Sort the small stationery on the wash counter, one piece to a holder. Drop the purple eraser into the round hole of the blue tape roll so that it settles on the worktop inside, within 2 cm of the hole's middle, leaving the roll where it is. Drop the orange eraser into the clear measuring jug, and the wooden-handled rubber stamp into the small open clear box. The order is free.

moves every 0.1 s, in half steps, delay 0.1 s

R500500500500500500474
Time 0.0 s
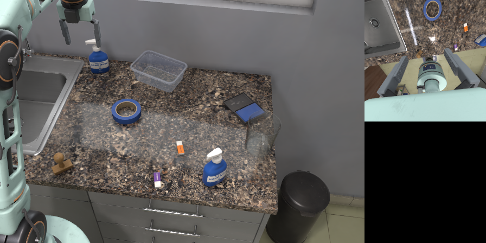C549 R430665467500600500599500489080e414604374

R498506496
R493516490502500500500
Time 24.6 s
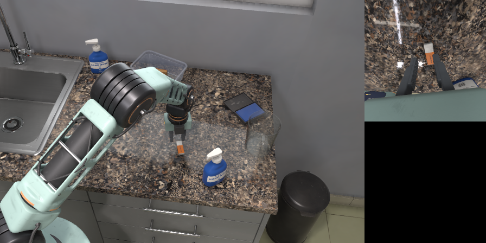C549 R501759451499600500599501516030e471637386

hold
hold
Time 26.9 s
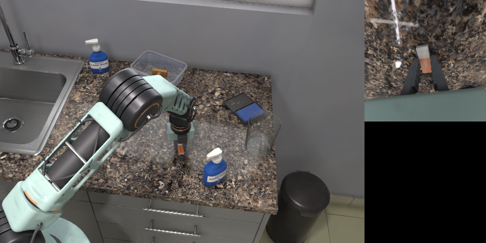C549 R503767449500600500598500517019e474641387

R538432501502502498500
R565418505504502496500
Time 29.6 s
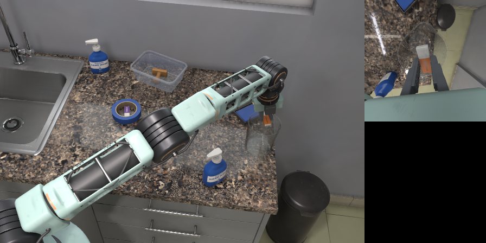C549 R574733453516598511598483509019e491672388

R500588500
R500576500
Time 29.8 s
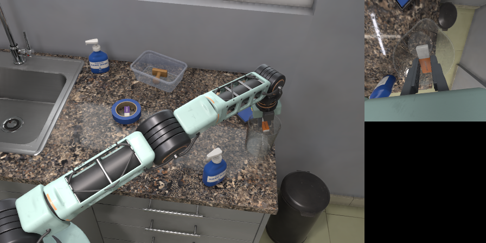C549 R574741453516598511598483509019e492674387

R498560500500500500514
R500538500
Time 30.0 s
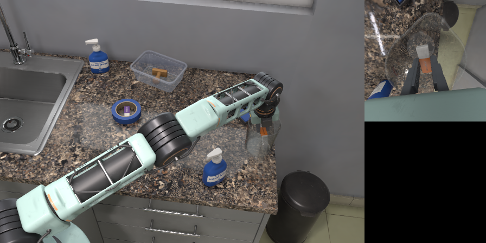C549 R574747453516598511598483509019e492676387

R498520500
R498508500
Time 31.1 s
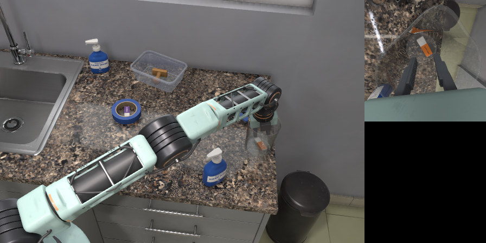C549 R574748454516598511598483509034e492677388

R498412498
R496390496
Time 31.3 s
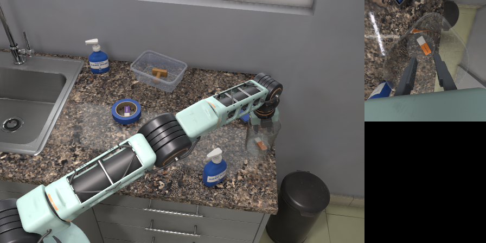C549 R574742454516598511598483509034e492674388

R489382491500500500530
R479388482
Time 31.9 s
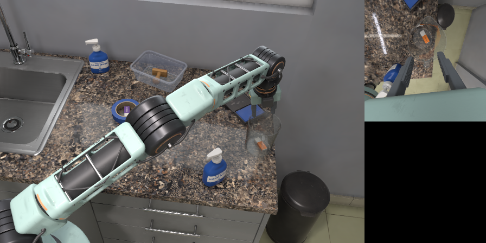C549 R568716449516598511598483509064e487653380

R481472485
hold
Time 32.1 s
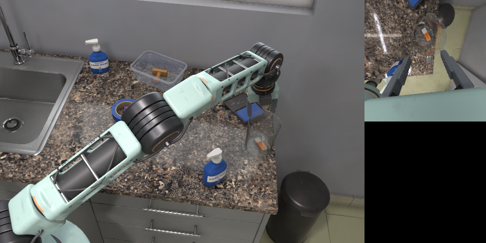C549 R566713447516598511598483509064e486649378

R494494496
hold
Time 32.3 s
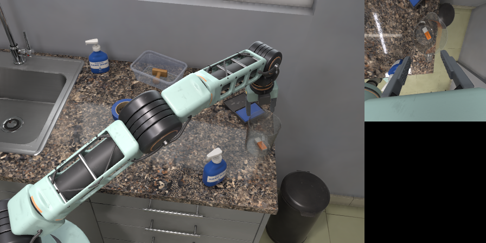C549 R566713447516598511598483509064e486648377

hold
hold
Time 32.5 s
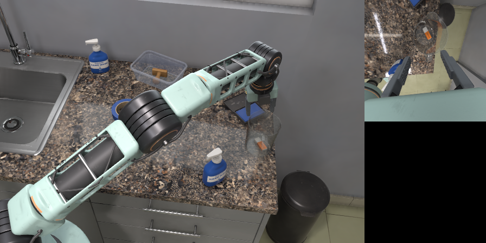C549 R565713447516598511598483509064e486647377

hold
hold
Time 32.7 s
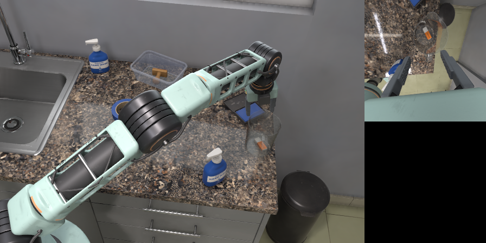C549 R565713447516598511598483509064e486647377

hold
hold
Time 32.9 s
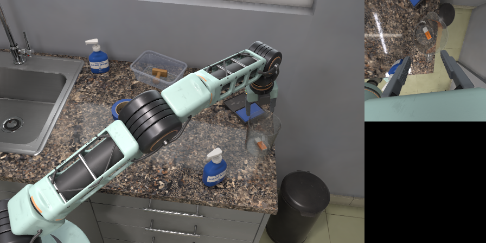C549 R565713447516598511598483509064e486647377

hold
hold
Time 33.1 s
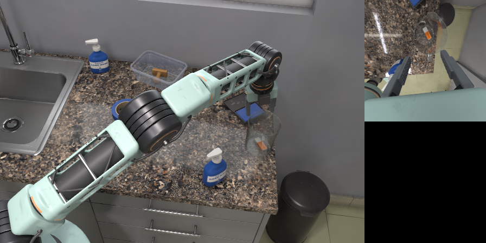C549 R565713447516598511598483509064e486647377

done
